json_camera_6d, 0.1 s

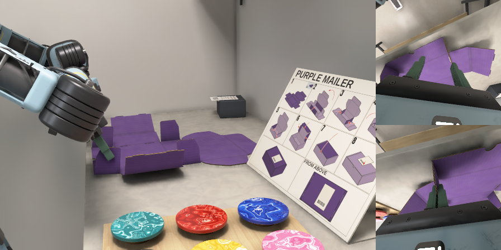R -213 80 1020, 46 82 34, -27 -24 93, 2. L -296 -16 1187, 24 90 36, 33 -43 84, 63. Base. Camera 397, -4 -96 -26
{"right": {"position": [-0.213, 0.080, 1.020], "rotation": [-0.843, 0.527, -0.109, -0.271, -0.240, 0.932], "gripper": 0.002}, "left": {"position": [-0.296, -0.016, 1.187], "rotation": [-0.913, 0.082, 0.401, 0.331, -0.426, 0.842], "gripper": 0.063}, "base": [0.000, 0.000, 0.000]}

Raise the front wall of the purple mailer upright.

{"right": {"position": [-0.205, 0.077, 1.021], "rotation": [-0.907, 0.388, -0.163, -0.271, -0.242, 0.932], "gripper": 0.000}, "left": {"position": [-0.301, -0.016, 1.186], "rotation": [-0.847, 0.047, 0.529, 0.446, -0.479, 0.756], "gripper": 0.058}, "base": [0.000, 0.000, 0.000]}
